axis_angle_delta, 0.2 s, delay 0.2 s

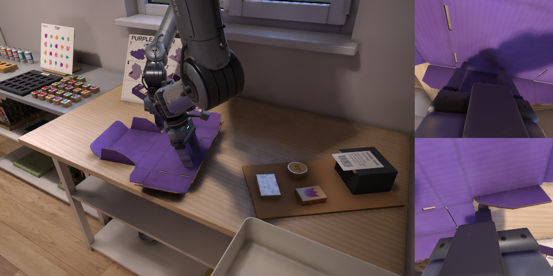R 187 -233 13, 4 -3 -100, 96 -26 5, 0. L 45 -15 28, -29 9 -95, -27 -96 -1, 70. Base. Camera -44 768 619, 4 -83 -55, -100 -3 -3

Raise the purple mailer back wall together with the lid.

right position: 0.1 0.1 -0.3; rotation: -0.28 -0.54 -0.79 0.3; gripper: 0.0
left position: 0.1 0.0 -1.7; rotation: -0.21 -0.96 0.19 0.4
base: 0.0 0.0 0.0
